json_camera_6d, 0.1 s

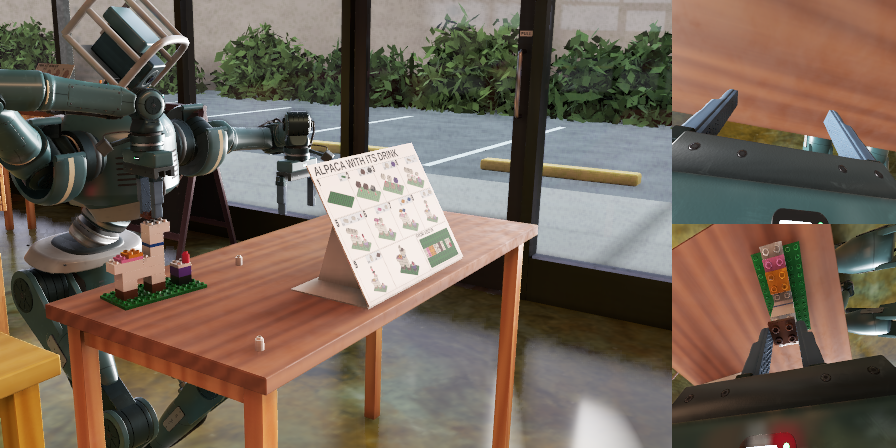R -366 -27 1456, 0 97 24, -72 -17 67, 31. L -100 -48 1889, -1 97 25, -57 20 -80, 110. Base. Camera 503, 1 -97 -24
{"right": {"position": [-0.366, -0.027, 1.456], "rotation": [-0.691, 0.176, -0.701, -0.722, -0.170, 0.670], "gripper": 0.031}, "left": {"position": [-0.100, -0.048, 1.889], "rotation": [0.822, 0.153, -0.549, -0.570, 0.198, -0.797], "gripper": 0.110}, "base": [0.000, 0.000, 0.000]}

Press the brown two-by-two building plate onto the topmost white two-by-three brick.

{"right": {"position": [-0.366, -0.026, 1.456], "rotation": [-0.691, 0.182, -0.699, -0.722, -0.176, 0.669], "gripper": 0.000}, "left": {"position": [-0.100, -0.048, 1.889], "rotation": [0.822, 0.153, -0.549, -0.570, 0.199, -0.797], "gripper": 0.110}, "base": [0.000, 0.000, 0.000]}
